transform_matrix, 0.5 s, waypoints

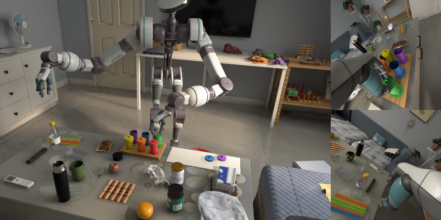R 520 -852 354, 7 -1 -100, 96 -25 7, 27, tips 21 25 153, 22 90 154, 9 54 93. L 653 -108 134, 0 0 -100, -39 92 0, 22, tips 22 -36 153, 30 -79 155, 6 -79 155. Camera 2145 -167 967, -91 7 -41, 6 100 3
right matrix: 0.252 0.965 0.072 0.520 0.968 -0.252 -0.012 -0.852 0.007 0.072 -0.997 0.354; gripper: 0.027; thumb: 0.021 0.025 0.153; index: 0.022 0.090 0.154; middle: 0.009 0.054 0.093
left matrix: -0.922 -0.387 0.005 0.653 -0.387 0.922 -0.003 -0.108 -0.004 -0.004 -1.000 0.134; gripper: 0.022; thumb: 0.022 -0.036 0.153; index: 0.030 -0.079 0.155; middle: 0.006 -0.079 0.155

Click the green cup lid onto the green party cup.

right thumb: 0.021 0.026 0.153; middle: 0.009 0.054 0.092
left matrix: -0.922 -0.386 0.007 0.653 -0.386 0.922 -0.003 -0.108 -0.005 -0.006 -1.000 0.111; thumb: 0.022 -0.037 0.153
